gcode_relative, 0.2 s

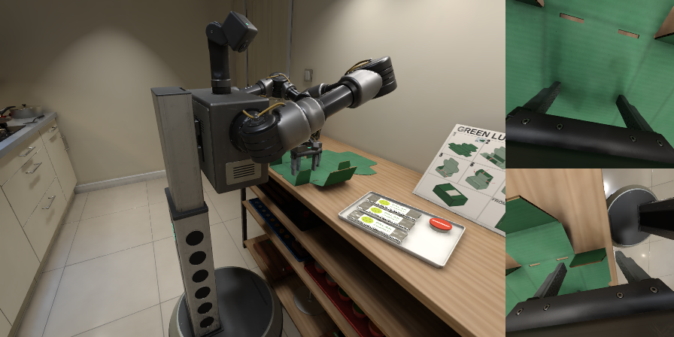R 367 -54 73, 1 0 -100, -100 2 -1, 90. L 491 73 15, 0 0 -100, 100 -2 0, 103. Base. Camera -210 -781 499, 39 82 -42, 90 -43 -1

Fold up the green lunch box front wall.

T1 G91 G1 X-0.1 Y0.0 Z-16.0
T2 G91 G1 X0.0 Y-0.3 Z-0.7 A0.0 B0.0 C0.0 S103.5
